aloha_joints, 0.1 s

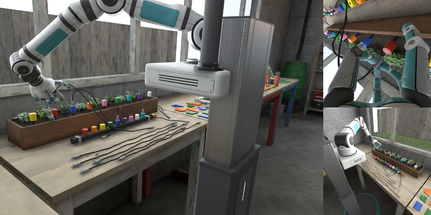R joints -41 67 64 -45 70 40, 645 284 179, 30 -62 -72, 91 43 0, 10, tips 0 -13 132, 89 -29 145, 6 11 133, -7 10 132, -89 -29 145. Torso joints 872. Base. Camera -383 826 455, 59 -77 -25, -78 -62 5
[-0.711, 1.172, 1.115, -0.784, 1.223, 0.694, 0.06, 0.000, -0.013, 0.132, 0.089, -0.029, 0.145, 0.006, 0.011, 0.133, -0.007, 0.010, 0.132, -0.089, -0.029, 0.145, 0.872, 0.000, 0.000, 0.000]

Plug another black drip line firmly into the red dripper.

[-0.713, 1.174, 1.115, -0.790, 1.228, 0.696, 0.00, 0.000, -0.007, 0.128, 0.089, -0.029, 0.145, 0.004, 0.004, 0.128, -0.003, 0.005, 0.128, -0.090, -0.029, 0.145, 0.872, 0.000, 0.000, 0.000]
